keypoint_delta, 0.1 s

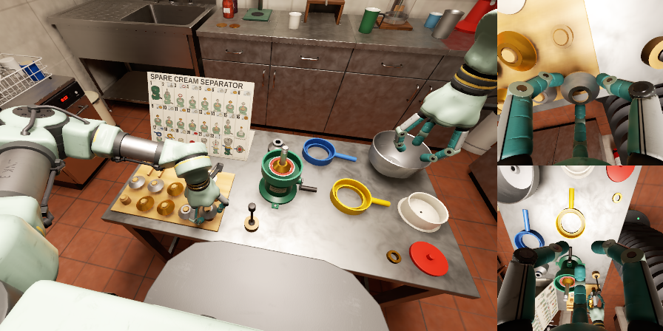R 382 341 336, 0 100 0, -61 0 -79, 38, tips 0 -27 147, 23 13 147, -23 13 146. L -128 591 310, 1 100 1, 100 -1 2, 53, tips 0 34 146, 30 -17 146, -30 -17 146. Base. Head 11 50. Camera 1411, 0 77 64, 100 0 0

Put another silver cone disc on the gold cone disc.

R500500500t500499500i500500500m500500500 L522447511486501499515500500t500495499i494503498m507503499 B500500500
